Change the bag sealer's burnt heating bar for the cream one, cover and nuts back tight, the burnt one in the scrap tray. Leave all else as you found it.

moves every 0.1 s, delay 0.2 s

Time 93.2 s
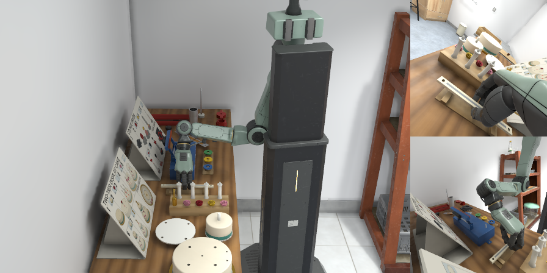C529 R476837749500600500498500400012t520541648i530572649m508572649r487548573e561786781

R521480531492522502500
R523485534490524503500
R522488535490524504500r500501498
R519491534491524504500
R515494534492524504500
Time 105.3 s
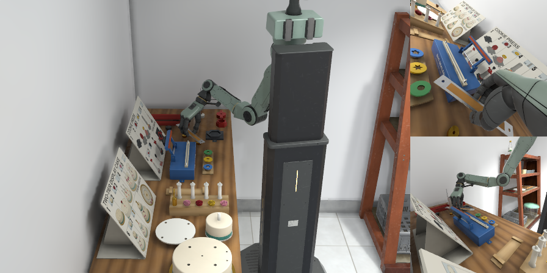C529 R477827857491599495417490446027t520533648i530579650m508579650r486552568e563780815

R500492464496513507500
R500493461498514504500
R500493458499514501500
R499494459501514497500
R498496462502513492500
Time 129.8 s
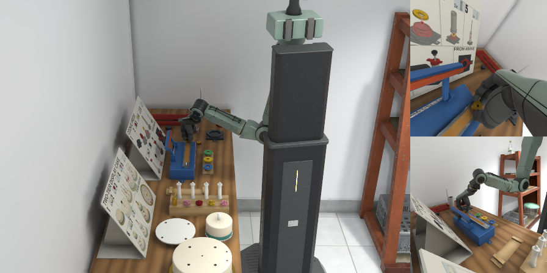C529 R474826838499600499471500596016t513538648i530573649m509575649r487549573e572788787

Rt515521493i498494498m499490496r500501497
Rt515523492i498491497m499490496r500501498
Rt514530489i498487496m499487495r500501499
Rt506529489
R501500502500499500500t502512497i499495499m500495498
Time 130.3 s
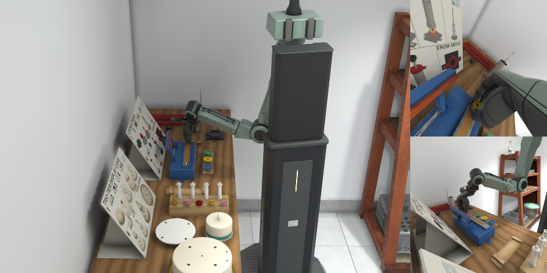C529 R474826838500600500492500600017t521538648i530574649m508575649r487551568e567787787

R501500502500497500500t499499500i499501500m501501500r500499500
R501500501500491500500t499499500
R501500501500484500500i500502500m500501500
R502501501500477500500t500500499m500501500
R502501500500470500500t500499500i500503500m500502500
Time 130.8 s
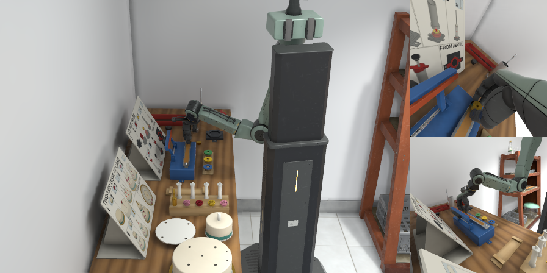C529 R474826838500600500485500599020t521536648i530575649m508576649r487551568e568788787

R502501500500467501500t499495500i500505500m500505500r500499503
R502501501500467501500t498494500i500505500m500505500r500499506
R503501501500471501500t498495500i500504500r500498507
R502500501500477501500t499498501i500503501r500499507
R502501500500485500500m500501501r500499506
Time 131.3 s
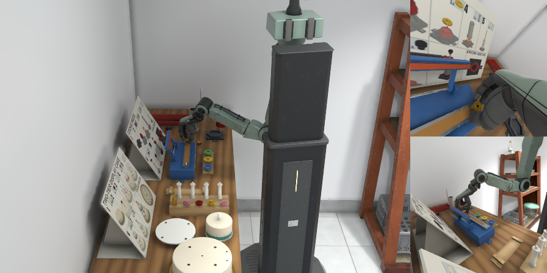C529 R474826838500600500436500576030t520531648i531580649m508581649r487549571e578789786

Rt500501500r500500504
hold
hold
Rt500505500i500496500m500496500
R501501500499499500500i500494500m500494500
Ri500494500
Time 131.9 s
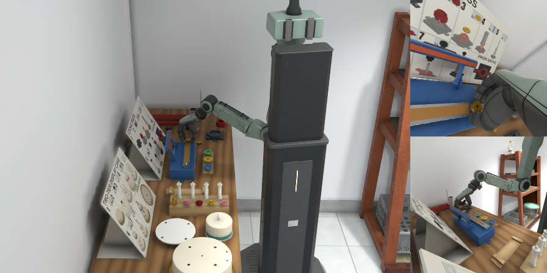C529 R474826838500600500420500559034t519530649i531583650m508583650r487548579e580790786

Rt500504500i500494500m500494500
Rt500504500
Rt501508498i499495499m500496498
Rt503528490i498487495m500487493r500501497
Rt505543480i497479491m499479489r500500496
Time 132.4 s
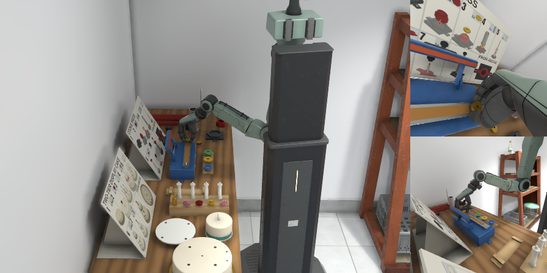C529 R474826838500600500419500559021t519535649i531574650m508576651r487548579e580790787

Rt504535485i498484493m499483492
Rt502527489i498488495m499487494r500500497
R501499501501505501500t502526490r500500497
R500499501501512501500t502527489m500487494r500500497
R500499501500520500500r500501497
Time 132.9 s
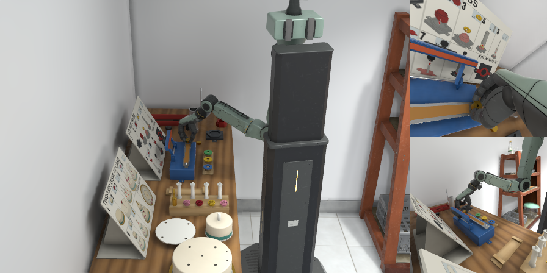C529 R475827838500600500419501559016t520538648i531572649m507574649r487548575e580790787

R500499501500527500500t504527490r500501497
R501499501500532500500r500501497
R501499502500535500500
R502499502500535500500t511525491i497490496r500501498
R503499502501529499500
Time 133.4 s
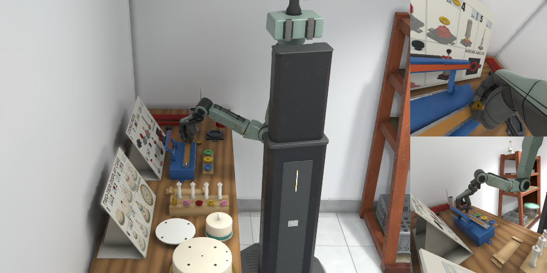C529 R474827837500600500449500586015t514539647i531571649m508575649r487550570e576789786

R503499502501522499500t515524492i497492497r500502498
R504499502500513500500
hold
Rt516525492
hold
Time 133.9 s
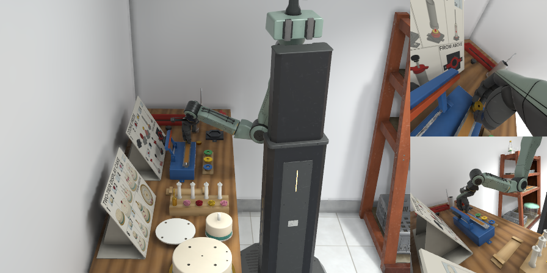C529 R474827838500600500491500600015t512539647i531570648m508576649r487552567e567787787

hold
Rt515525491
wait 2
R503498502500501500500t511518495i498494498m499490496
R503495502500497500500t503505499i499498499m500497499
R504490502500493500500t500499500i500501500m500501500
R504483502500489500500
R505483505500486500500t499500500m500502500
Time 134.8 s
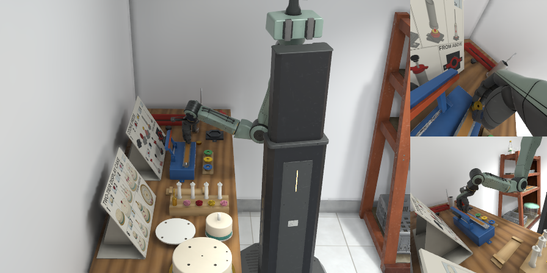C529 R474826838500600500489500599017t515537648i531572649m508576649r487552567e567787787

R510494515500483500500t501496500i500505500m500504500r500498504
R515505526500482500500t503492501i500510501m500508501r500497507
R519515533500484500500t503491501i500512501m500509501r500497509
R521522535500486501500t503493501m500506500r500499507
R520525532500485501500m500502500r500500505
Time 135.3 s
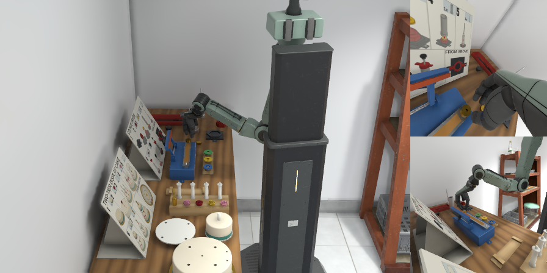C529 R478821844500600500461500592026t516533648i531577649m508580649r487550571e574789788

R517526528501483500500r500500503
R513525523501481500500
R510523517500480501500
R507517510500484501500i500501500r500500501
R505511504501490500500
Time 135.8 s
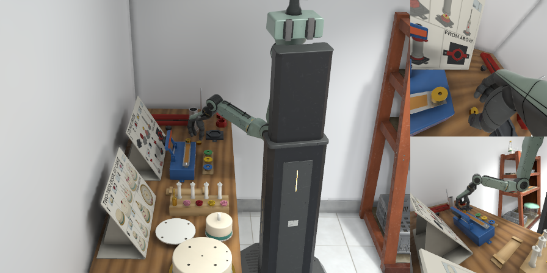C529 R486834861501600500434500575040t519526649i531585650m508586650r487549579e580789789

R503506501501495500500
hold
hold
hold
hold
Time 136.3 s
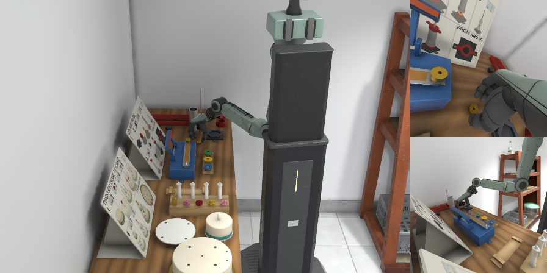C529 R488839863500600501422500562040t519526649i531586650m508586650r487549580e581789790

hold
R502501499
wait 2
R501501500t500501500
R502506501t500502500
R502511502t501510499i499496500m500496499r500500499
R502512502t500502500i499499500m500498500r500499500
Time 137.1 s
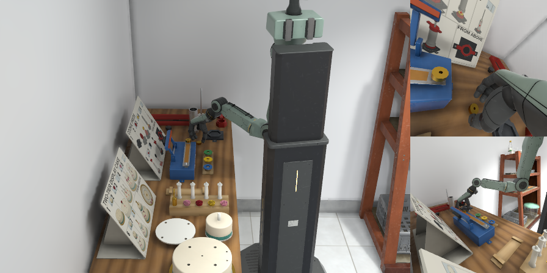C529 R488839863500600501422500562040t519526649i531586650m508586650r487549580e581790790

R502510501t500503500i500496500m500496500r500499500
R502507500t500503500i500494500m500494500r500500501
Rt500504500i500491500m500495500r500501500
Rt500504500i500495500m500495500
Rt500504500i500495500m500495500
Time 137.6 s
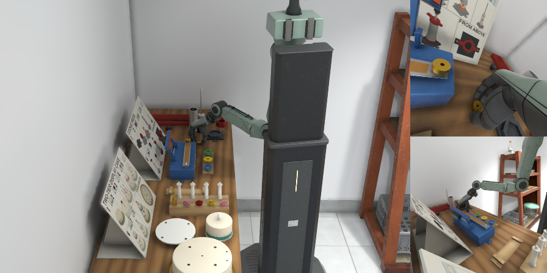C529 R488844864500600500422500562029t520532649i531581650m508581650r487548580e581790790

Rt500504500
Rt501514496i499494498m500494497r500500499
Rt503533486i498485494m499485492r500500496
Rt505542480i497480492m499480490
R501496500499498500500t504535485i497483494m499482492r500500496
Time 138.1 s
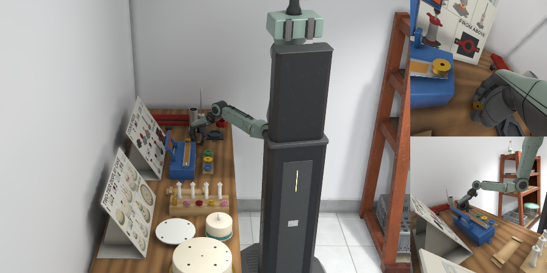C529 R488844864500600501422500562019t520536649i531574650m508576650r487549580e581790790

R501490500499496500500t502528489i497485495m500484493r500500497
R501483500500494500500t501524492i498487496m500486495r500500497
R500476496500491500500t501522492i498488496m500487495r500500497
R498467489501488502500t501519494i498490497m499488496r500501497
R495462481503486504500t501519494i498491497m499489496r500501497
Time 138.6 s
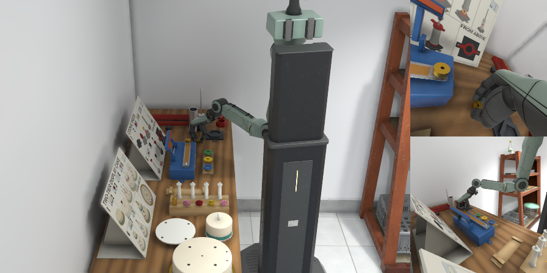C529 R488840863500600500418500558017t520539648i531573650m508576650r487549574e581789790

R494462471506486507500r500501497
R493464465507487511500t501521493i499490497m500488495r500501497
R493468461508489514500
R493473458508491515500
R493479456506493515500t502522493r500501499
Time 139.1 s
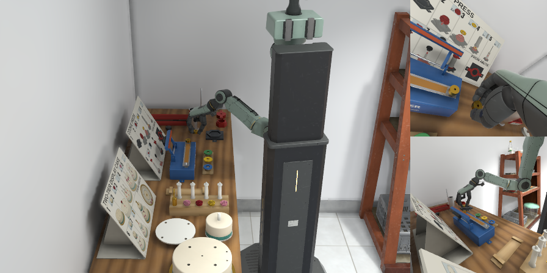C529 R484820851489599508408487536017t520538648i531573650m508576650r487550569e586790785

R493483455504494513500
R493487452500494509500
R493491451498494505500t501520493i498491497
R493495453496494499500
R494498457495494493500
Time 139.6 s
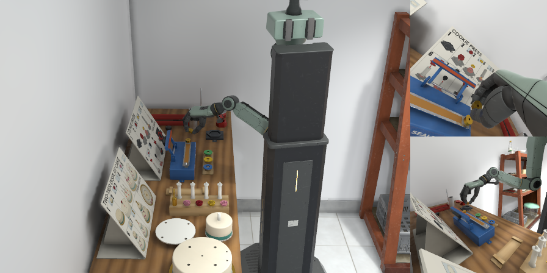C529 R478808827465592515410462521017t520538648i531573650m508576650r487551567e602789774

R495502463495494490500
R495505467496493489500t502522493i498490497
R496508468497492487500t502523492m499487494
R496510468497491486500
R496515465498490486500i498490496
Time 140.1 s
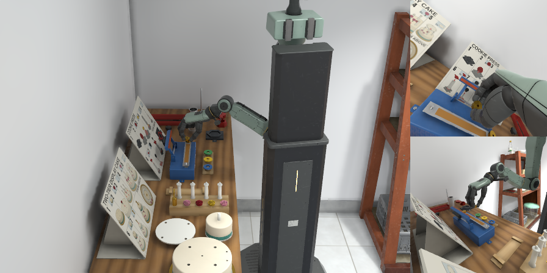C529 R475807804475597505404475512017t520538648i531573650m508576650r487552567e600790778

R497521464499488486500m499488495
R499524471499488490500
R500524481499489496500t502525491i498489496m499487494
R502519491499492499500t503527490i498487496m500485494
R503513498499496500500t503528489m500485493
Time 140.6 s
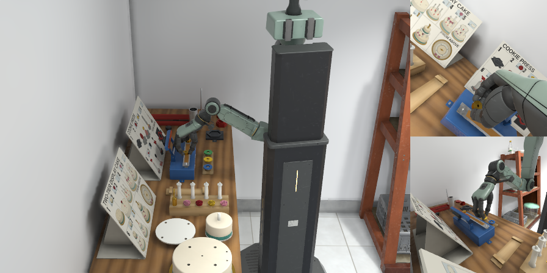C529 R473817785499600501400499493017t520538648i530573649m508575650r487552567e587790782

R502507500499498501500t502526491i498488496m500486494
Rt501519494i499491497m499489496
Rt501518494i499492497
Rt501517495m500490496
Rt501515495i498493498m500491496
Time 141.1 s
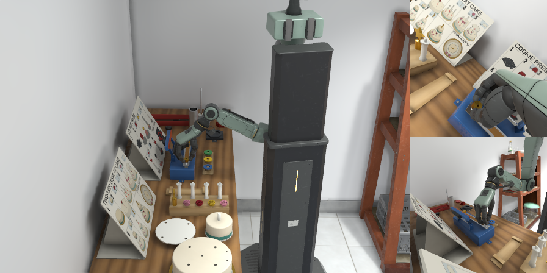C529 R474823783500600500401500484017t520538648i531573650m508575650r487552567e588790782

R501501501t501516495
hold
R501503500t501518494i499492497m500490496
R501505500
R501506500
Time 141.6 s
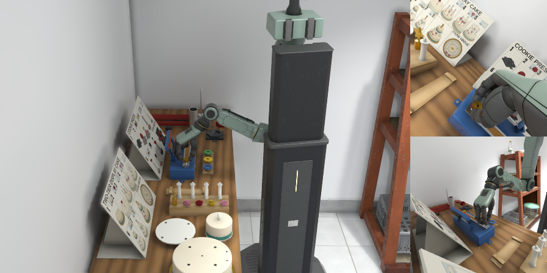C529 R474823783500600499401500485017t520538648i530573650m508575650r487552567e588790782

R501506500t501520493i498491497m500489495
R502507500t502523492i498490497m499488495
R501505500
Rt502525491i498489496m499487494
Rt502529490i498488496m500486494
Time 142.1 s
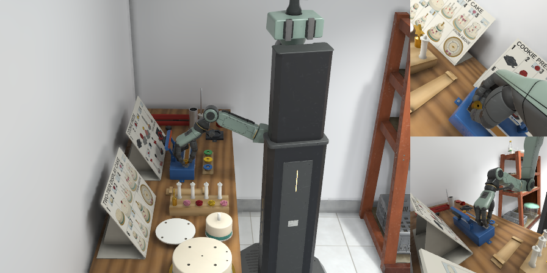C529 R474826783500600499401500485017t520538648i531573649m508575649r487552567e589790781

Rt502531488i498487495m500485493
Rt503533487i498486495m500484493
R501502501500501500500t502531488i498487495m500485493
R501502501500508500500t502529489i498488496m499486494
R501502500501516500500t502528489i498489496
R501502500501523500500t502527490m499487494
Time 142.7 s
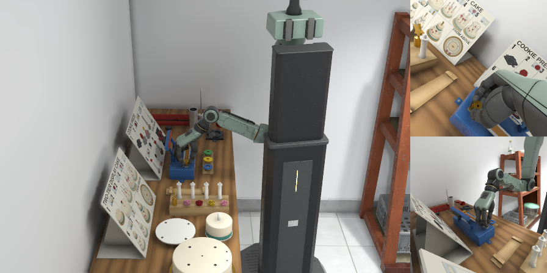C529 R474826783500600499401500487016t520538648i531572649m508575649r487552567e589790781

R500501500500528500500t502525491i498490497m500488495
R500501500500527500500
R501501500500522500500t501523492i498491497m500489495
R501501501500513500500t501511497i499496499m500495498
R500501501501503500500t501500500i500500499m500499500
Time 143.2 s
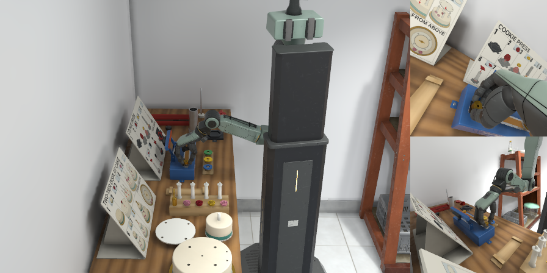C529 R474826783500600500405500531016t520538648i531572649m508575649r487552567e591790781

R490501496501498500500t501500500i500501500m500501500
R478501489t500500499
R491500481t501503499i500502500m500502500
R518500476i500502500m500502500
R525501489t500501500i500503500m500501500r500499503
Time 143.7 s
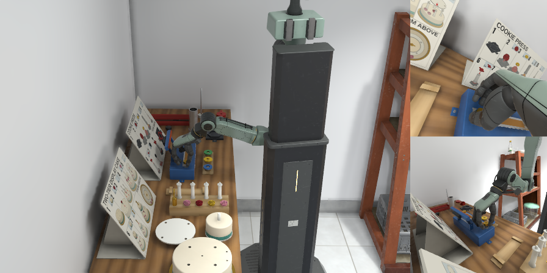C529 R468826780500600500407500536023t520532649i531573649m508576649r487552567e586790781

R513500511t499499500i500503500r500497507
R506501525i500503501m500499500r500498507
R509502533m499494499r500499505
R516503530m499491497
R521501522i499497499m499493497
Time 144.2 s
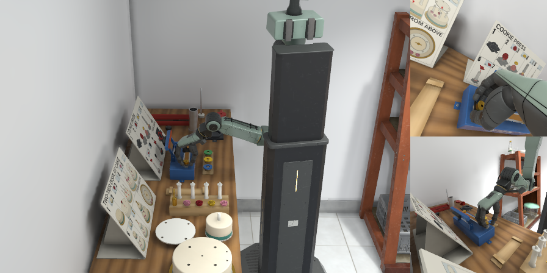C529 R475826781500600500406499535027t519534648i531577650m509584651r487549574e592790781

R504501515i498492498m500499499
R475501509i498490498m500501501
R471501500m500502501
R488502488i500501500r500500502
R499501480500500500500t500500501r500500503
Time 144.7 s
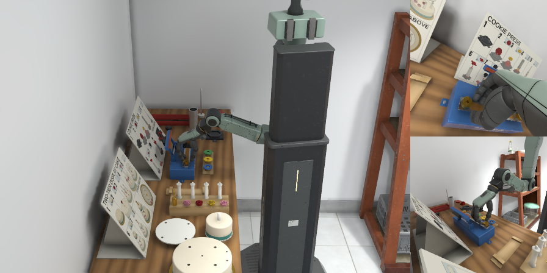C529 R473826790500600500407500536023t519534648i530576649m508577649r487549575e591790781

R499499477t504500501
R492500479t510503501
R485501484t512508500
R498501483t508510499
R522501478t503508498
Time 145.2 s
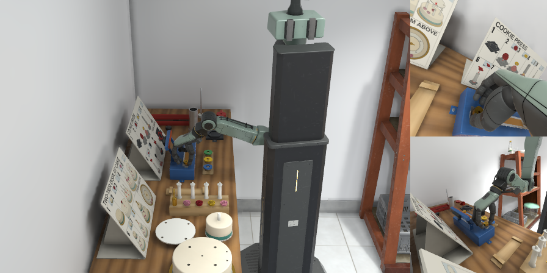C529 R469826781500600500407500536031t518527650i530577649m508578649r487549578e586790781

R527501488t498501499r500499501
R514499510t497498500
R506500526
R508502535m499496499
R516503530t499499500m499491498
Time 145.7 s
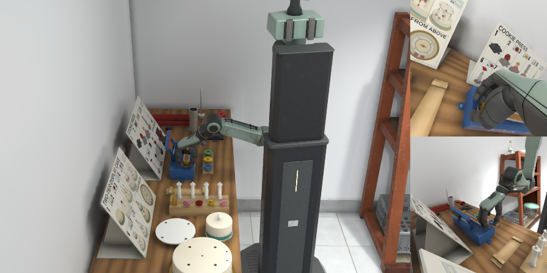C529 R474825777499600500406499535027t521535648i531578649m509584651r487548579e591790781

R522501522t499500500
R504501515m500499500
R475501509i499491499m500501500
R471501500i500496500
R488502488i500500501
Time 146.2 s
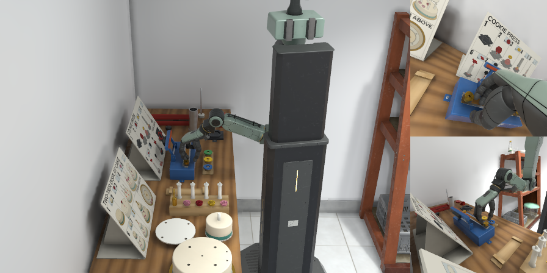C529 R477826790500600500407500536024t520534649i531579650m508577650r487548579e596790781

R498501480i500502500r500500501
R499499476
R493500479t510503501
R485500485t512508500
R498501484t508510499
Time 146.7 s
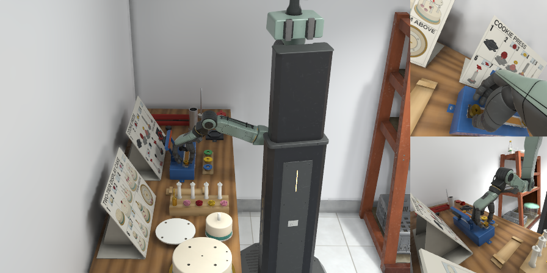C529 R471826782501600500407500536032t513527649i531578650m508578650r487548580e587790781

R523501478t504509498
R528501488t499501499
R514499510t497498500
R505500526t496497501
R507503534
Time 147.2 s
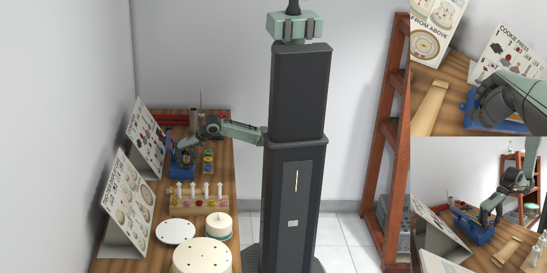C529 R475826775500600500407500536024t522536648i531578650m509580651r487548580e591790781

R510503525m498491497
R508501511m499494498
Ri499495499m500499500
R503501501i499492499
Ri499490499m501501501
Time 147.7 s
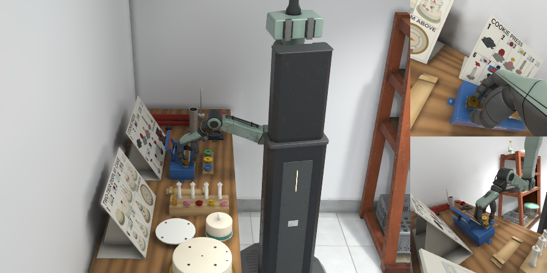C529 R476826785500600500407500536028t519534649i532585651m508577649r487548580e594790781

R508501506i499489498
R517502512i498490498m500501500
R503502513i498488497
R476501509i498488497
R472501500i500495498
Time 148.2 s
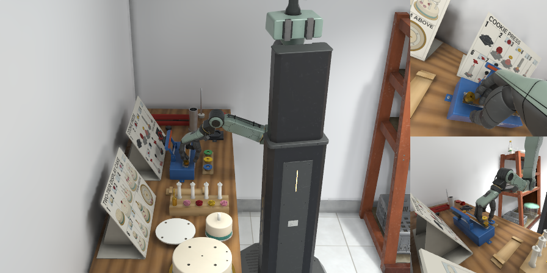C529 R479826789500600500407500536026t519534649i531580651m508578650r487548580e597790781

R488502488i501504501
R498501480i501506502
R498499477i501506502
R492500479t510503500
R485500484t512508499i500501500
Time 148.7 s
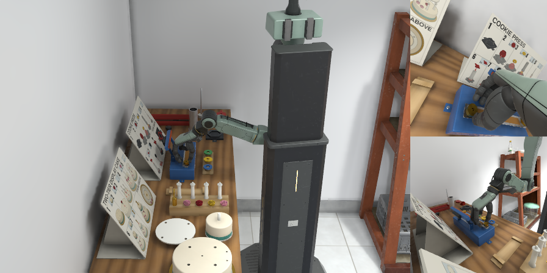C529 R471826785501600500407501536029t510529649i531576650m508578650r487548580e588790781

R498501483t509511498
R523501478t503508498
R527501489t498501500
R514499510t496498501
R506500525
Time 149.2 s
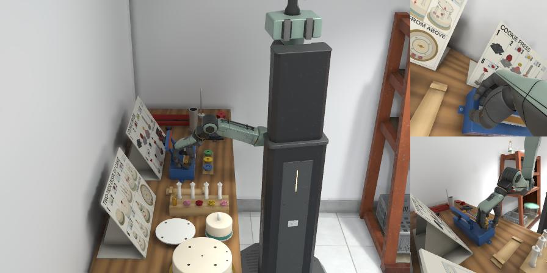C529 R473826774500600500407500536023t523536648i531578650m508578650r487548580e588790781

R508502534m499496499
R516503530m498491498
R521501522m499493498
R504501515i498493499m500499500
R475501509i499491498
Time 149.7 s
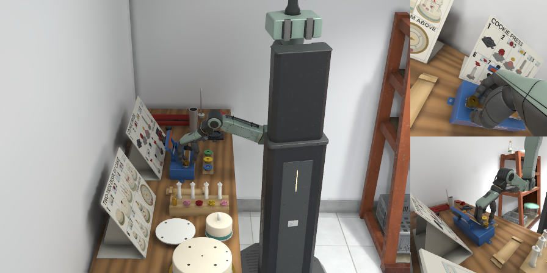C529 R478826787500600500407500536028t520534649i532585651m508578650r487548580e595790781

R471501500
R488502488i500500499m500501500
R499501480i500502501
R499500476i500502501
R492500479t510503500
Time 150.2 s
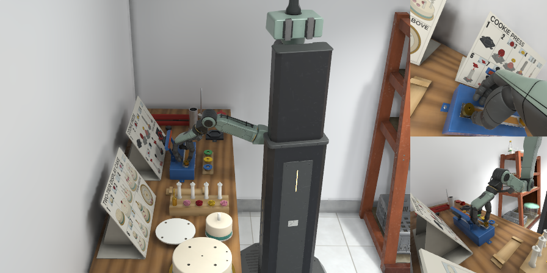C529 R471826788501600500407501536025t513533648i531577649m508578650r487548580e588790781

R485500485t512508499
R499501484t508511498
R523501478
R527500489t498501500
R514499510t497498501
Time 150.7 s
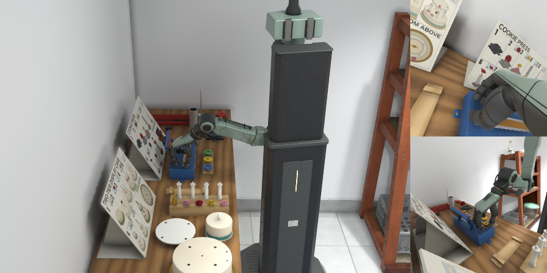C529 R469826777501600500407501536024t523535648i531578650m508578650r487548580e585790781

R506501525t497498501
R508503534
R516503532m498491497
R521500523m499493498
R504500515i499493499m500499500
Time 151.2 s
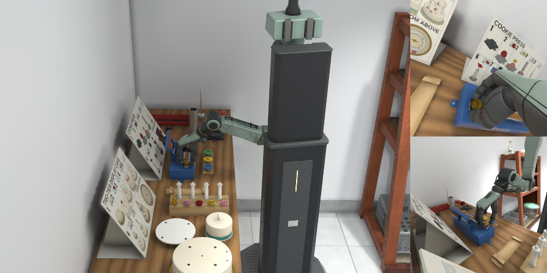C529 R476826784500600499406500535028t520534649i532583651m508580650r487548580e593790781

R475502509i499491498
R470502500i500497499
R487502488i500500499
R498501479i500502500
R499499476t503500500
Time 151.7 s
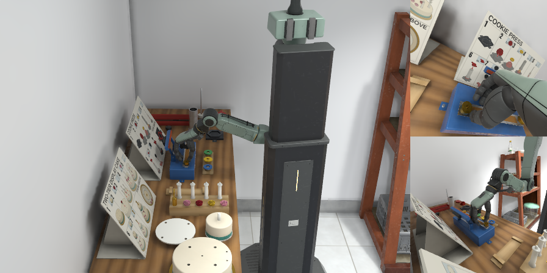C529 R471826789500600499407501536024t519534649i531576650m508578650r487548580e588790781

R493499478t511499501m500501500
R487499481t519501501
R498500478t523509500
R519501474t514514498
R524502487t501504499
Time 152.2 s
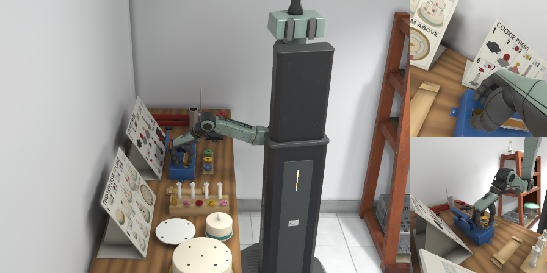C529 R468826780500600500407500536031t520528649i531578650m508578650r487548580e585790781

R511500510t495500500
R503500522t493498501
R502501525
R503502519
R502501508t499500500m500495499
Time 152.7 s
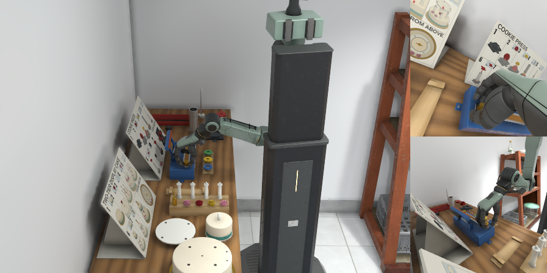C529 R473826779500600500406500535027t521534649i531578650m509582651r487548580e591790781

R501500499m500499500
hold
hold
hold
hold
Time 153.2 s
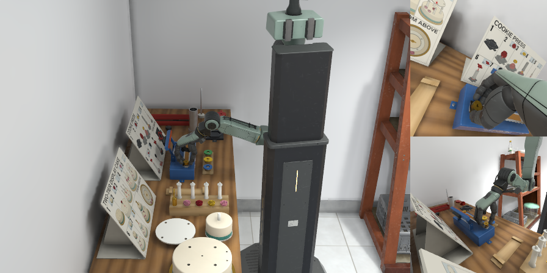C529 R474826783500600500407500536025t520534649i531578650m508578650r487548580e591790781

R501500501
R501501501
hold
hold
hold
